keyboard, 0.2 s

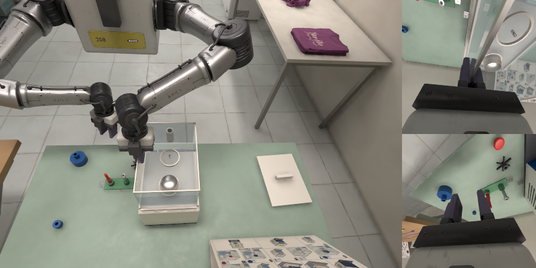R -320 719 506, -7 98 -20, 94 0 -34, 34. L -143 587 325, 1 98 -20, 100 0 7, 3. Base. Camera 877, 7 81 58, 100 -8 0

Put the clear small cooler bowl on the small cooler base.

L> f6 x3
